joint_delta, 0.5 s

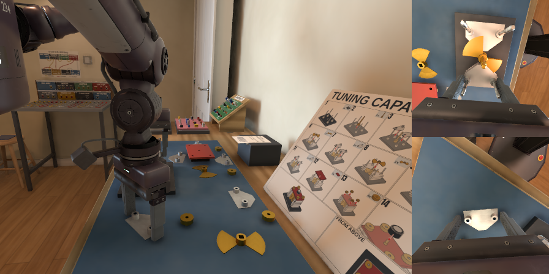R joints 106 46 -124 122 -66 -2 -47, 380 -188 876, 0 0 -100, -49 87 0, 84. L joints 110 19 -117 110 -64 11 83, 409 44 922, 0 0 -100, -99 12 0, 69. Torso joints 730. Base. Camera 380 -562 1148, 29 91 -29, 96 -29 4

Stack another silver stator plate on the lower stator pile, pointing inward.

R501500501501499502501481 L500498500500499501502515 B500500500
